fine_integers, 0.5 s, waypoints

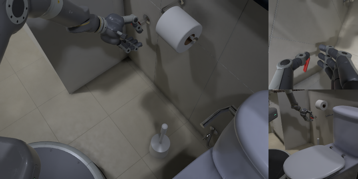R 312 719 501, 64 38 -67, -32 -65 -68, 26, tips 0 -23 175, 30 26 178, 0 26 178, -30 26 178. Camera 414 71 1297, -8 45 -89, 99 13 -3
31236,71874,50146,-22983,7474,-7193,2599,0,-2306,17499,3034,2624,17802,0,2623,17802,-3034,2622,17802

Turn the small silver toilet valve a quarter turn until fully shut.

32625,69382,50704,-23031,7522,-7205,3142,0,-2840,17604,3034,2649,17810,0,2649,17810,-3034,2649,17810
